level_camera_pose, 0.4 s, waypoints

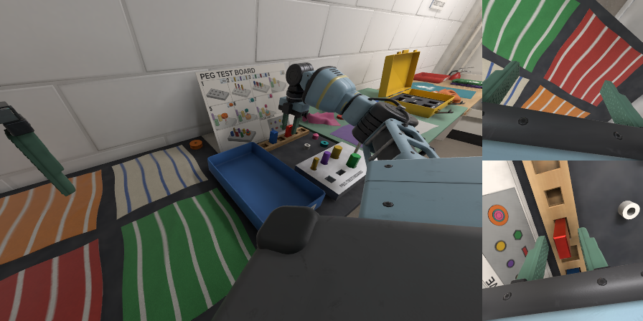R 202 318 640, 0 100 0, 58 0 -81, 41. L -230 128 80, 0 100 0, -58 0 -81, 110. Base. Head -54 37. Camera 368, 0 60 80, 100 0 0
R551580410500600500558500419041 L442532270500600500442500419110 B500500500 E500500

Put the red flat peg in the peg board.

R551580410500600500558500419001 E501500
